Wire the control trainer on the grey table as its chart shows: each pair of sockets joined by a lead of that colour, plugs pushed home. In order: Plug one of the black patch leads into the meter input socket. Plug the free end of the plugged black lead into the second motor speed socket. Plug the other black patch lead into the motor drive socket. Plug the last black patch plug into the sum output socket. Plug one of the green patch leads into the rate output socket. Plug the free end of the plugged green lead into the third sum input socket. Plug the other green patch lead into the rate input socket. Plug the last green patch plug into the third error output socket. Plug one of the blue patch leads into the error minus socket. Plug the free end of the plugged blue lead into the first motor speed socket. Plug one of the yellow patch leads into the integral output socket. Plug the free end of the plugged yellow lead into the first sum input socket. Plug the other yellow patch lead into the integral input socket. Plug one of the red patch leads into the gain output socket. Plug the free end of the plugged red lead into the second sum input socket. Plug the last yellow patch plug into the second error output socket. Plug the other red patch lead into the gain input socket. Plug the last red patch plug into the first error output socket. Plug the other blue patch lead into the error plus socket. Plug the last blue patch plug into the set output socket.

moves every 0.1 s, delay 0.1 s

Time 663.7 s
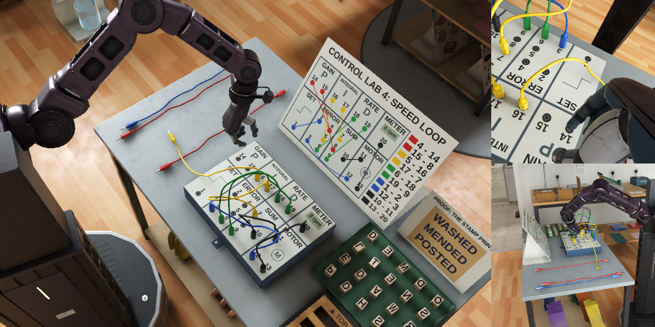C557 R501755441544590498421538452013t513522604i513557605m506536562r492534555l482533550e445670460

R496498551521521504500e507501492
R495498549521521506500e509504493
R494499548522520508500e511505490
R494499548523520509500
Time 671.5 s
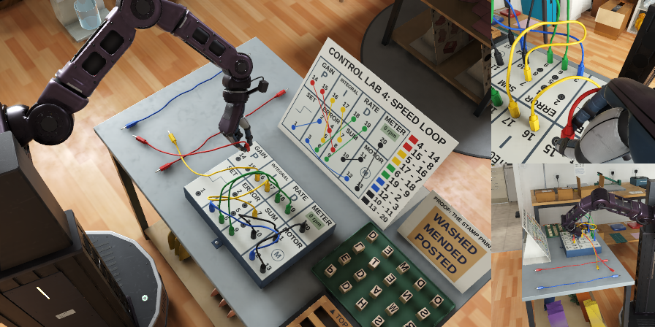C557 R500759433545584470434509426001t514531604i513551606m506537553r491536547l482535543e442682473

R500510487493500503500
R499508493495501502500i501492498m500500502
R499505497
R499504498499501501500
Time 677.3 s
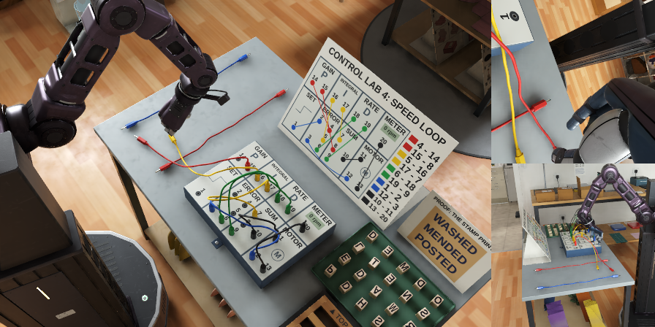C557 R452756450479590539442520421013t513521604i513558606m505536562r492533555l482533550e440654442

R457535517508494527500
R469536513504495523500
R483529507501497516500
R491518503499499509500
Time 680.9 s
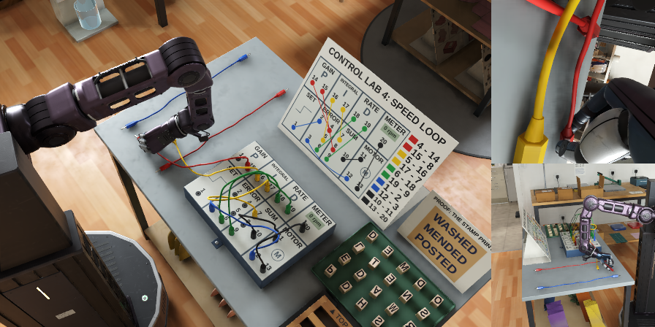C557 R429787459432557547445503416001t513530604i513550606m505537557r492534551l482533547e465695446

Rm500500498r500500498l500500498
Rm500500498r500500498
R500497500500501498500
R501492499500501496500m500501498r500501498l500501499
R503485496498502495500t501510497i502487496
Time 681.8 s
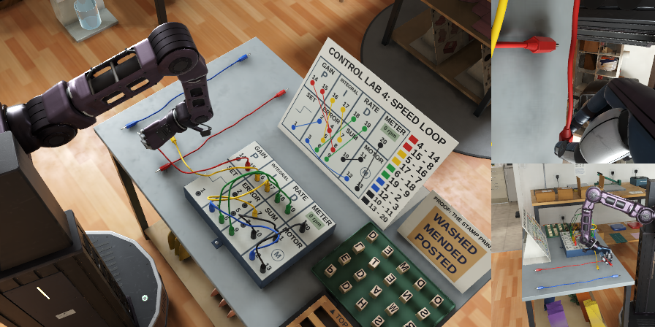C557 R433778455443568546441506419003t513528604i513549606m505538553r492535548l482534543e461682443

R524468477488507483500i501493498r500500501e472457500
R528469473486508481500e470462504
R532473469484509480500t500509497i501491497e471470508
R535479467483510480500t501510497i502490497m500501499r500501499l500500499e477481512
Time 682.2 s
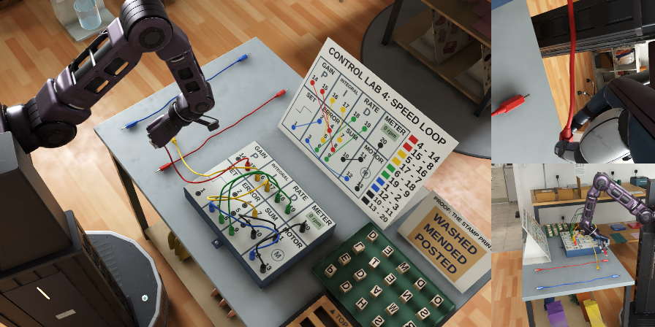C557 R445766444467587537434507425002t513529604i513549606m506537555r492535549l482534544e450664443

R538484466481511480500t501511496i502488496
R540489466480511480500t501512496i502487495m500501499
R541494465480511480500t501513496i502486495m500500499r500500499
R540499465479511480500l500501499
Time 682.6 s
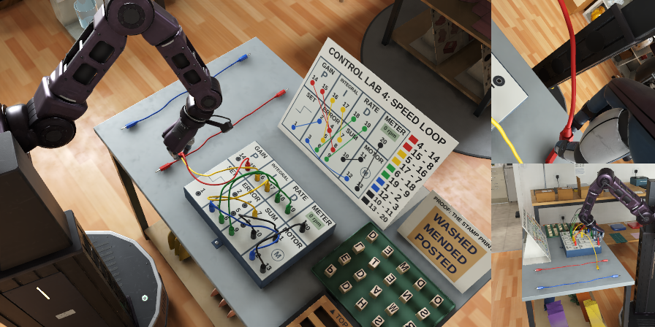C557 R461760428498599514425507434002t514529604i513549606m506538554r492536548l481534543e443659449

R540501463479510481500t501513495
R539502462479510483500
R537503462480510486500
R535504463481509488500
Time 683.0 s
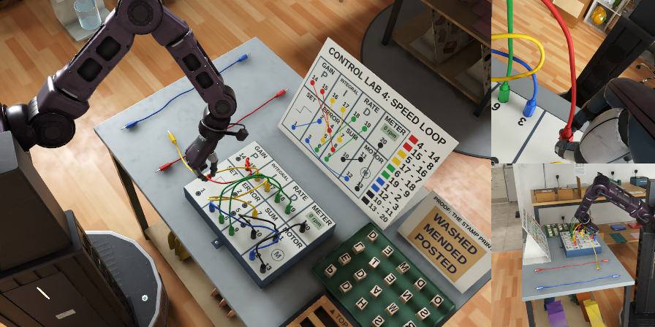C557 R479760412522596483418508444002t514529604i513549606m506538553r492536547l481535542e446667456

R531505465483507491500
R526505468486505494500
R522505471489504496500
R517503476492503498500i503485494
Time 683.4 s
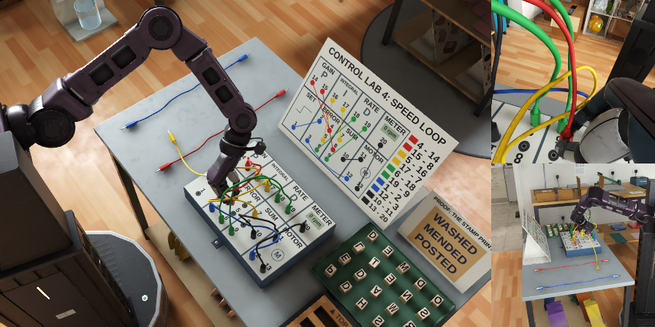C557 R491761397528587460413505450002t514529604i513549606m506538553r492536547l481535542e454681458

R512503481494503500500
R507503488496502501500
R504503492497501501500
R502502495t500509497i500489496
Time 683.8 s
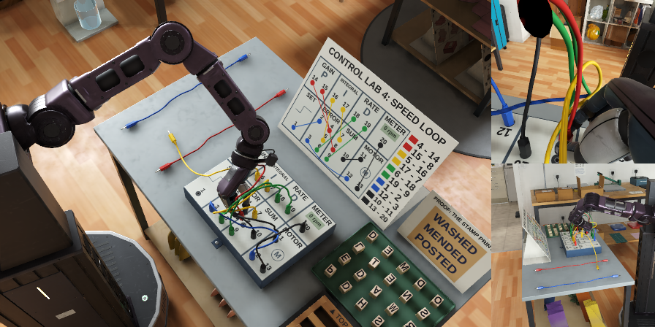C557 R496763390526584452412501453002t513529604i515548606m506538553r492536547l481535542e459690456

R501501497499500500500t500505499i500493498l501500501
Rm500500501r500500501l501499501
Rm500500502l501499502
Rt500507498r500499501
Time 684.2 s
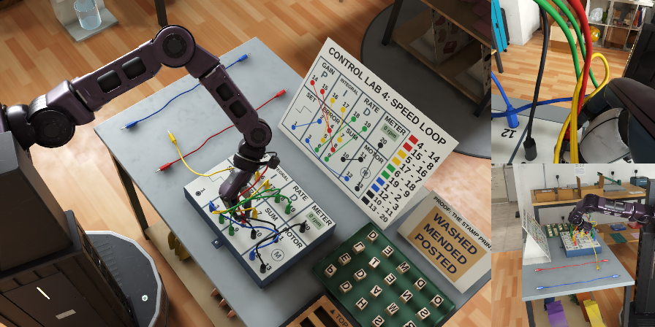C557 R497763388526583451411500454003t513528604i514548606m506538554r492536548l482535543e460692455

hold
hold
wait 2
R498500500500499500500
R498501500500497500500
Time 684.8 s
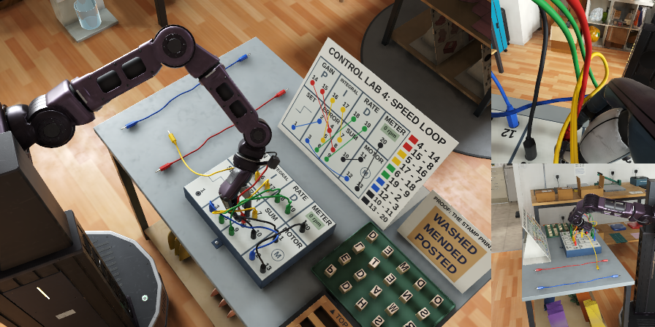C557 R497763388526583451412500453003t513528604i514549606m506538555r492535549l482534544e460692455

R497501500500495500500
R497501501500493500500
R496501501500492500500
R496501500500493500500
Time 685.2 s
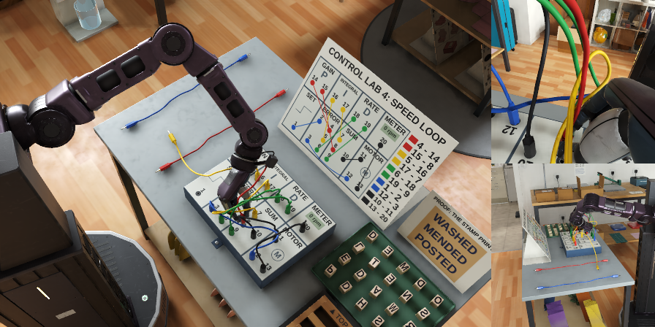C557 R496764388529583453415500448003t513528604i514549606m506538555r492535549l482534544e459691456

R497501500500494500500
R497501500500496500500
hold
hold
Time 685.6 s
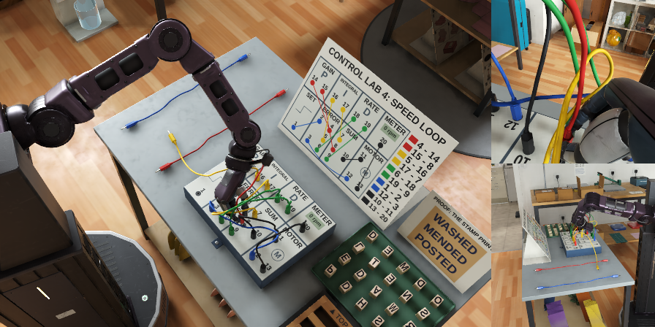C557 R496765389533583456420500440003t513528604i514549606m506538555r492535549l482534544e458689457

hold
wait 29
R501500500501500501500
R502500500502500503500
R502501500502500504500
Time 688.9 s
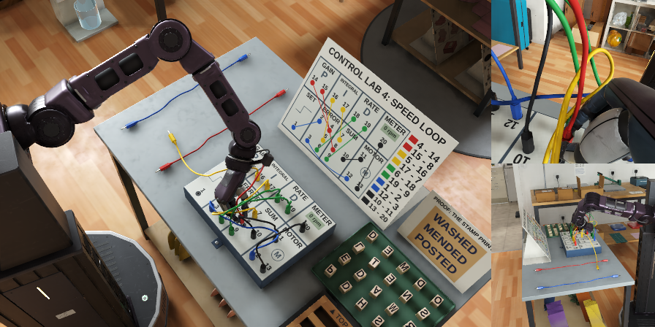C557 R496765389532584457420500440003t513528604i514549606m506538555r492535549l482534544e458689457

R502502500501500503500
R501504500501500502500
R500504500
R499504500
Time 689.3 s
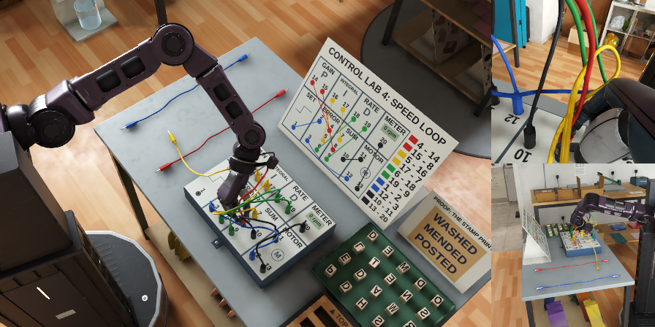C557 R497766389528586458420497440003t513528604i514549606m506538555r492535549l482534544e459691455

R499504500
hold
Rt500508498i501491497
R499499500t500509497i501490496r500501500
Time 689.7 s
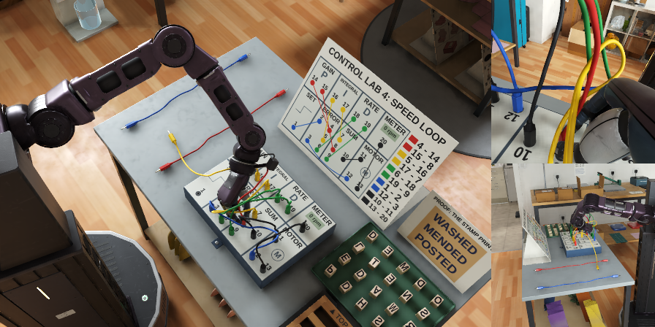C557 R497767388528586458420497440003t513528604i514549606m506538555r492535549l482534544e460691455

Rm500500499r500501499l500500499
hold
Rm500500498l500501499
hold
hold
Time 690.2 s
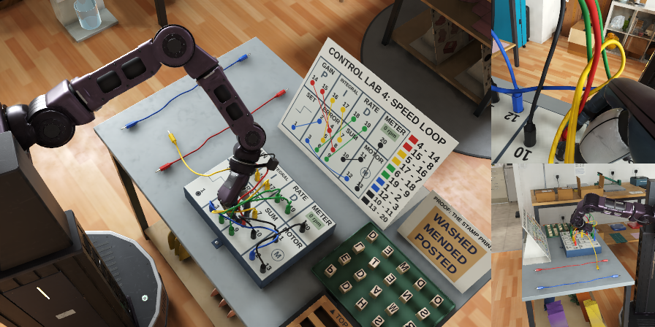C557 R497767388528586458420497440003t513528604i513548605m506538553r492536548l482535543e460691455

R499501500
Rt501515495i503485494m500500501
R499502501501500501500t502520493i504481492
R500503501t502524491i504477489
R501506501501500501500t502527488i505473486m500500499
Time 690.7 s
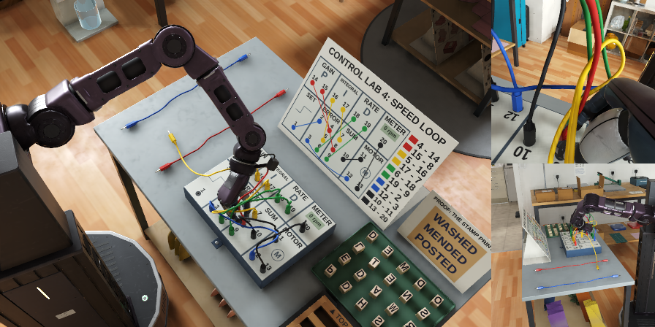C557 R497767389528587459420497440001t514529604i513548605m506538554r492536548l482535543e460691455

R502509502t503530485i507470483r500500499
R502511502t504533482i508466479
R502511503t504536478i508464475
R502512503t505538476i509462473
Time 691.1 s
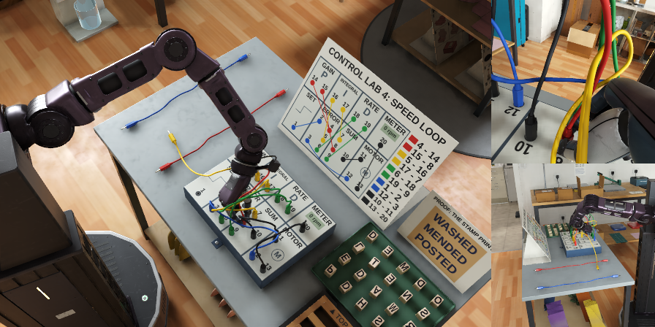C557 R497769389527587459420497440000t514530604i513548605m506538553r492536547l482535543e461693454

R502512502t504537477
R501508502
hold
hold
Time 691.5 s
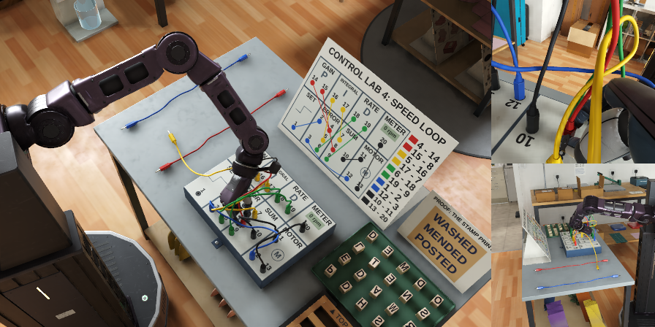C557 R498772389527587459420497440000t514534603i513552606m506538553r492536547l482535543e462695454

R498502500t503526486i507466482
R496499498t501509496i502487496
R496499498501500500500t500499500i500501500
Rt500499499i500504500
Rt500498500i499506500
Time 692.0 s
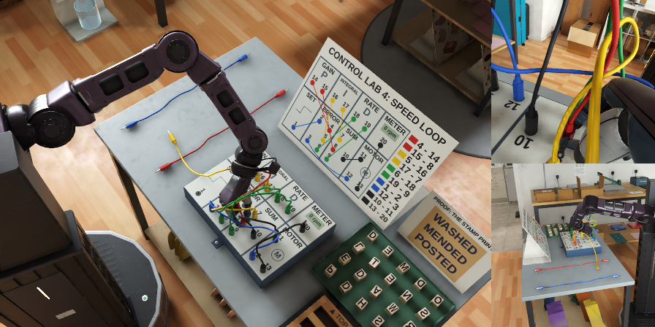C557 R498772389527587459420497440001t514531603i514551606m506538553r492536547l482535543e461694454

Rt499493500i499507499m500499504r500500503l500499503
Rt499492501i500504500r500499503
Rt499492501i500501500m500499506r500498506l500498504
R499499501t499497501m500500505l500500502
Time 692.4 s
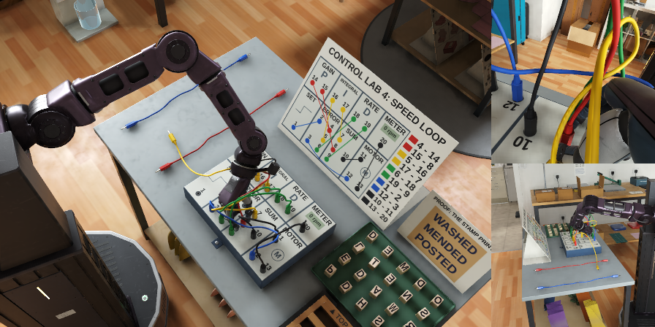C557 R497772389527587460420497440010t514524604i513557605m506537556r492535549l482534545e461694454

R498493503503499499500m499500505r500500503l500500501
R495484505506498498500m500500502r500500502l500500501
R488473513512497499500m500500502r500500502l501499503
R481465523518496501500
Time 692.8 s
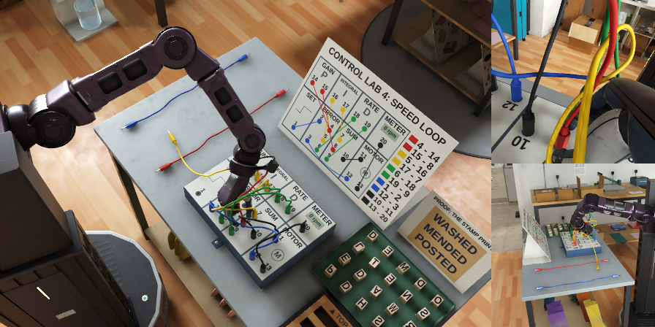C557 R497769390529589464421501439013t513521605i513557606m505536561r492534554l482534548e460690454

R474466534522496505500l500500501
R468473542525496509500
R465482549526497512500
R464490551527498513500
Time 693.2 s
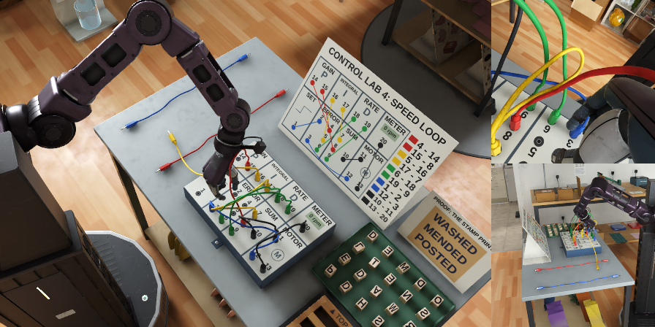C557 R487756404525596493424515437013t513521605i513557606m506536562r492534555l482533550e450668451

R463495553527498514500
R462498554528497515500
R462503553526497516500
R463508552525498517500e510502479
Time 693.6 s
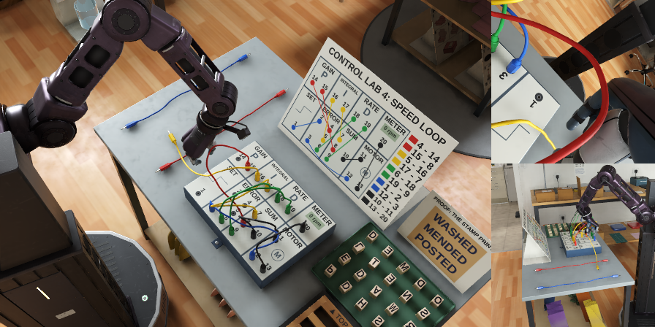C557 R472754427507595531422525442013t513521605i513557606m506536562r492534555l482533550e443656440

R465516551522497519500
R468525549518496522500
R473533542513495524500
R479537533509495524500
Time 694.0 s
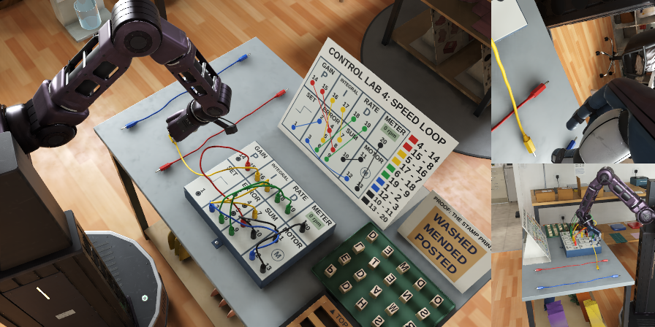C557 R458759449483580558419522446013t513521605i513557606m506536562r492534555l482533550e450660434

R486532521505496519500
R492523511502498512500
R496512504501499505500
R497505501
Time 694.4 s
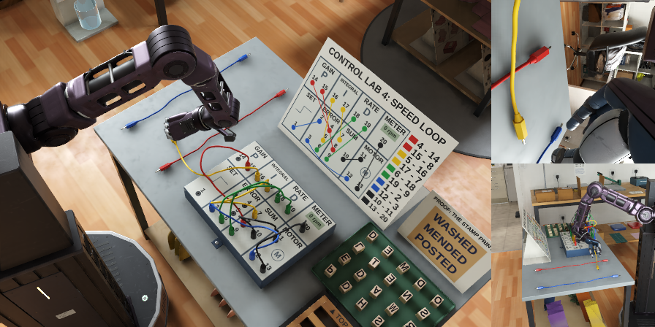C557 R452771459460567563418504443013t513521605i513557606m506536562r492534555l482533550e462679436

hold
R499500500
hold
hold
R498502501500501497500t500501500i500498500
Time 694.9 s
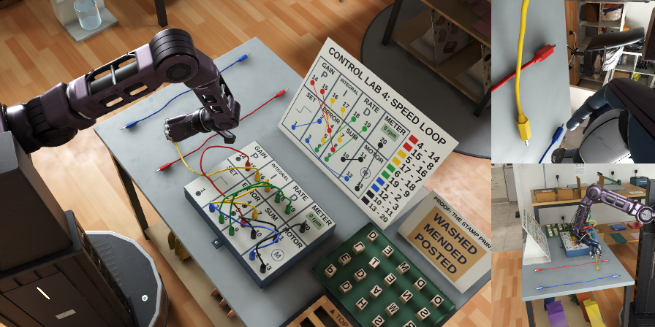C557 R451773459459566563418504443013t513521605i513557606m506536562r492534555l482533550e462680437

R496506502501501494500t500502500
R495514503503500494500
R494520503505499497500
R495524503505497504500
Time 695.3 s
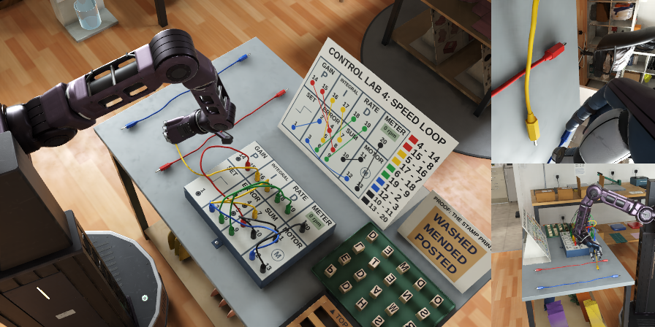C557 R450777460463566565418510443011t513523605i513556606m506536562r492534555l482533550e463680437

R497524503504496509500
R499520502502497509500
R499514501501498506500
R498509500500499503500
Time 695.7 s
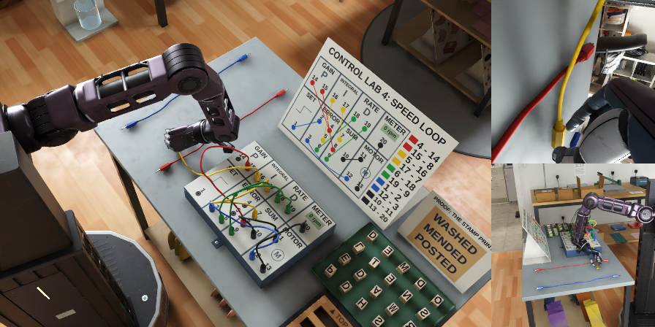C557 R449786461454558567420505440010t513523605i513556606m506536562r492534555l482533550e466693439

R498506500500500501500
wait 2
Ri500501500
Rt500505500i501494500
R499501500
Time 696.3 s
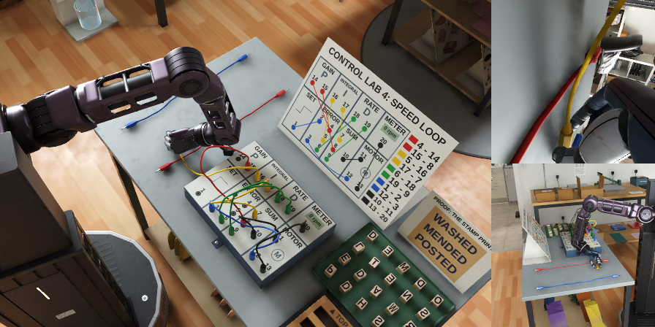C557 R449787461452557567420503440010t513523605i512555606m506536562r492534555l482533550e467697441

Rt500506500i501493500
Rt500505500i501491499
Rt500505500i502490499
Rt500503499i501492498
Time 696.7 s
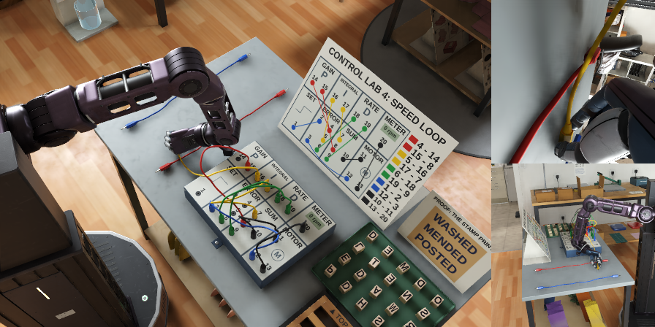C557 R449787460452557567420503440004t513528605i513553607m506536562r492534555l482533550e467697441

Rt501508497i502487496m500500498r500500499l501500499
Rt501514495i503482493m500500497r500500497l501500498
Rt501514495
Rt501514495i503482493m500500497r500500498l500500498
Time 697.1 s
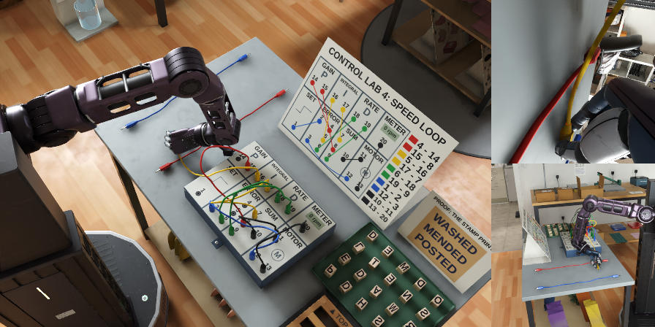C557 R449787460452557567420503440001t513530604i513550606m506536560r492534553l482533548e467697441

Rr500500498l500500498
Rm500500497r500500498
Rr500500498l500500498
hold
R500499501m500500497r500500498l500501498
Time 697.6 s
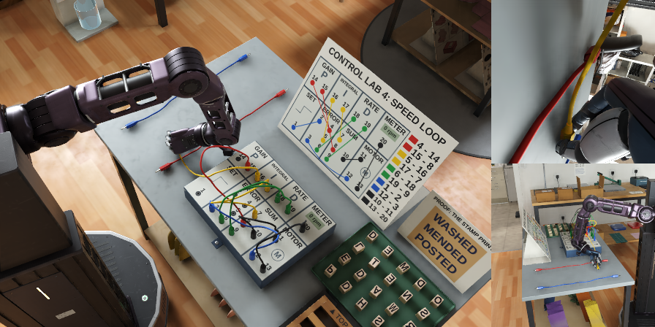C557 R449787460452557567420503440000t513530604i513550606m506536557r492534551l482533545e467697441

R500495501499501497500
R500488499498501496500
R499480497496502494500t501510497i502487496m500501498r500501498l500501499
R500474495494503492500t501506498i502491497m500501499r499501499
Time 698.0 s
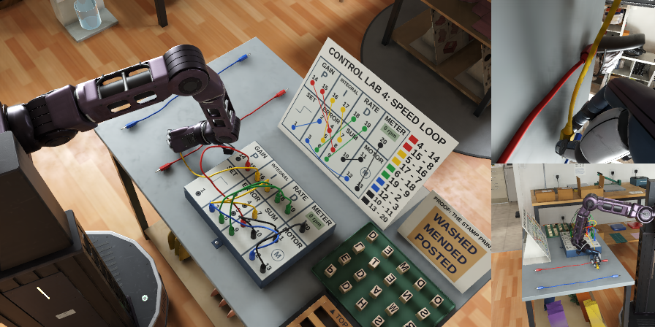C557 R450785460454559566420505440001t513530604i513549606m506537554r492534549l482534544e466693440

R501469493491504490500t500507498m500501500r499501500
R503466490488506488500t500508498m500500502l500499501
R505464487486507486500t500509497i501492498
R508465484483508485500
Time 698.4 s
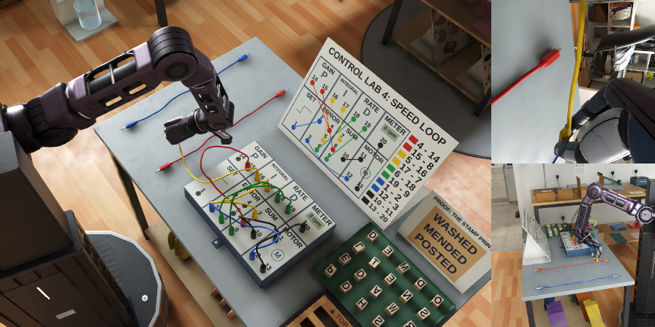C557 R451774457467573560417509445003t513528605i514549606m506538554r491535548l482535543e460676436

R511468480480509485500
R514474476477509485500i501490497
R518482472476510486500t501510497i501489496e473485528
R522489468475510487500t501512497i502488496m500500499r500501499l501501500
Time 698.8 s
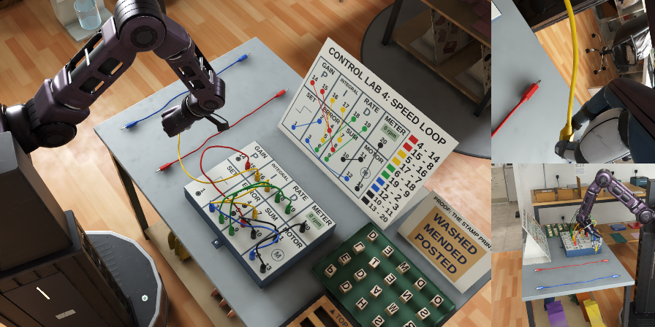C557 R456761448492592539413512452002t513529604i513550606m506537555r491535549l482534544e447659440

R525495466476510488500t501513496i502487496l500501499
R527498463476509489500t501515495i502486495m500500498
R528501460476508490500t502516494i503484494
R529502459477507491500t501516494r500501499
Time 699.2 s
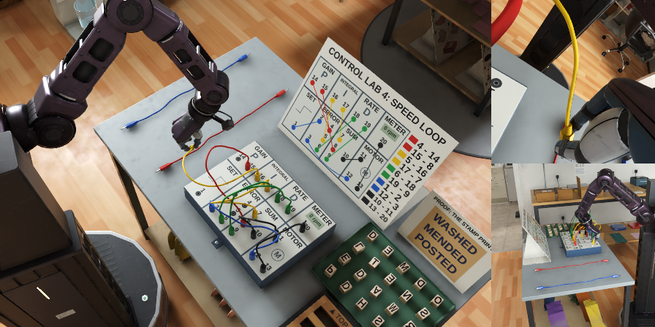C557 R467759433511599505409512461001t513529605i513549606m506537554r491536548l481535543e442661452

R530503458478507492500t501515495
R529503459480507494500
R527504461482506496500
R523504466485504498500
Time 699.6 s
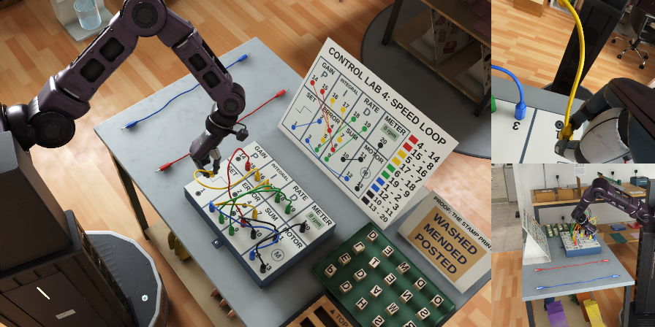C557 R479759414520594473406510467001t513529605i515549606m506537553r491537547l481535543e448672458

R519504471487503499500
R515505477489503500500
R511506482492502501500t502513496i501487495
R508506488495501502500t502509497i500491497
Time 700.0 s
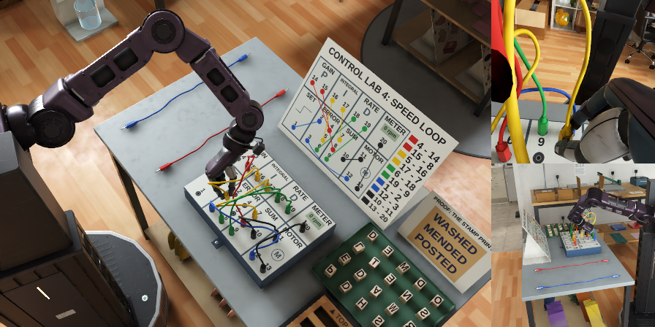C557 R488761401518587454404505471001t513529605i515549606m506537553r491537547l481535543e456684457

R505505493497501502500t501508497i499492497m500500501r500499501
R502504496498501501500l501499501
R500503498m500500502r500499501
R499502499499500500500i501492498r500500501
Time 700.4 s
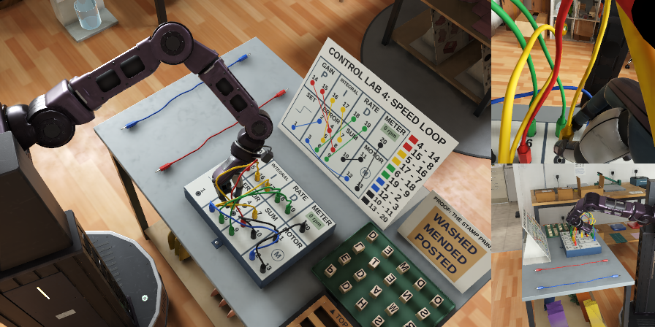C557 R491764397515585449404500473002t514529604i513549606m506537554r491536548l482534544e459691455

hold
hold
hold
R499500501500500501500
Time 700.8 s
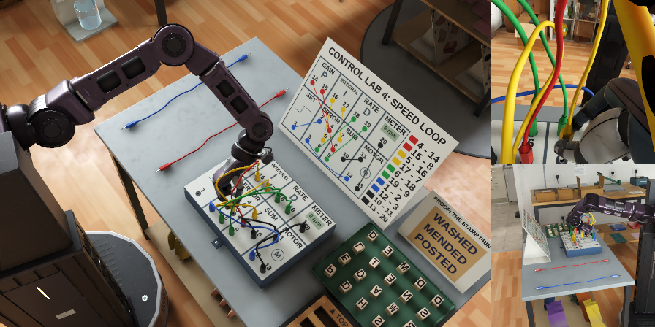C557 R491764397514584449404500473002t514529604i513550607m506537555r492536549l482534544e460691455

R500502501500500504500
R500504501500500505500
R500504501499500505500
R500505501499500504500
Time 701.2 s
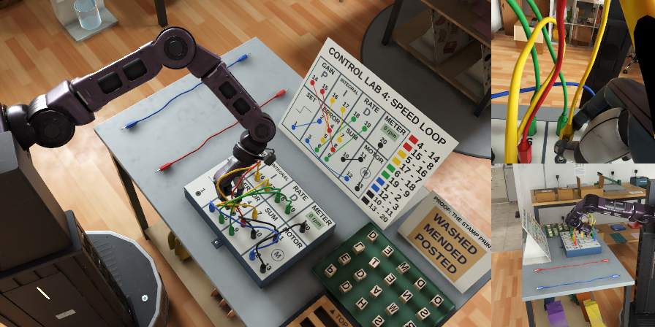C557 R491765397511585449404496473002t514529604i513550607m506537555r492536549l482534544e461693454

R500505500
R499505500
R498505500
R499499500t499508498i502489497
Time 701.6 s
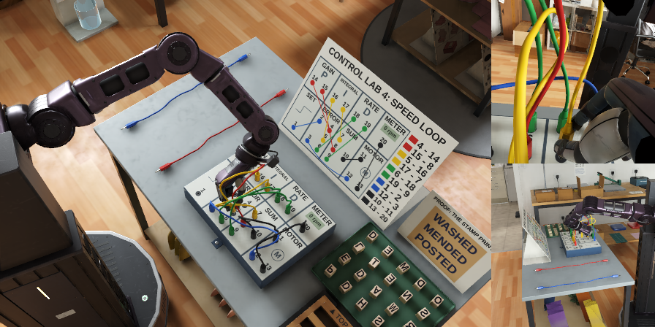C557 R491767397508585448404492473001t515530604i513550607m506537555r492536549l482534544e462696454

Rt498509498i502488496
Rm500500499r500500499
Rt500510497l500501499
Ri502490497
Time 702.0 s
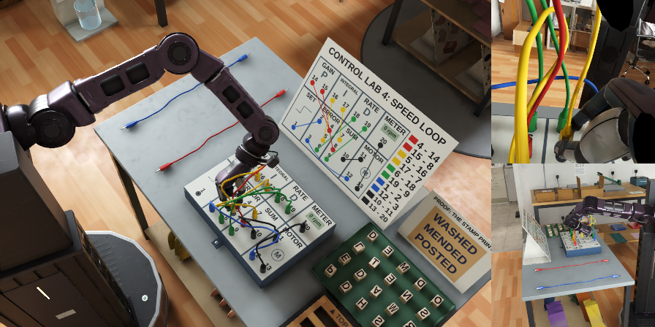C557 R491767397508585448404492473002t513529605i513549606m506537555r492536549l482534544e462695454

hold
R499499501t500509497i501492497
R498497501r500500501l500499501
R498495500m500500501
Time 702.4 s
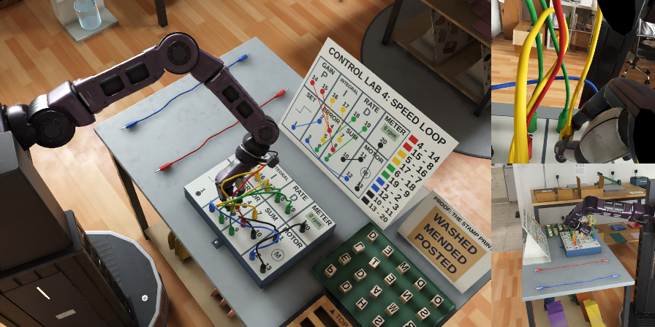C557 R491767397508585448404492473002t514529605i513549606m506537554r492536548l482535543e462695454

R499496500t500508498
hold
hold
hold
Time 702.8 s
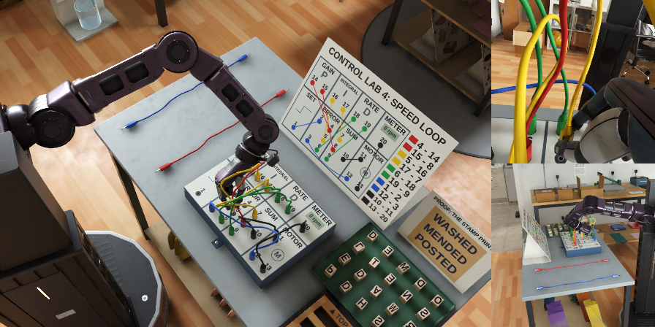C557 R491766397508585448404492473002t513529605i513549606m506537555r492535549l482534544e461695454

hold
R499500500
R500502500
R500504500
